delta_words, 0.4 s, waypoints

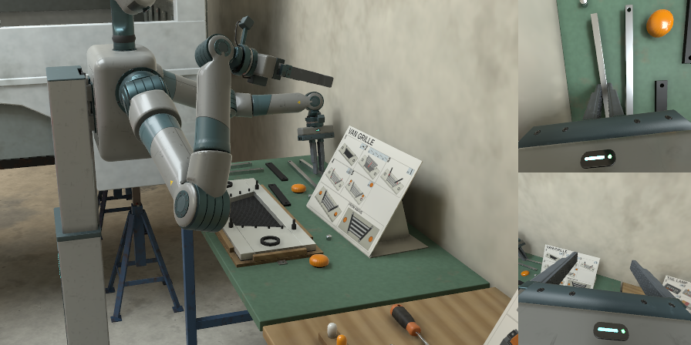R 123 303 1623, 86 29 43, 46 -5 -89, 128. L 219 805 2441, 9 97 -23, -93 0 -36, 13. Base. Camera 816, 0 32 95, 100 1 0

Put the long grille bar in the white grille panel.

R right 0 tipaway 0 L left 22 up 45 near 41 tipaway 2 cw 7 tipright 5 close 13 B500500500
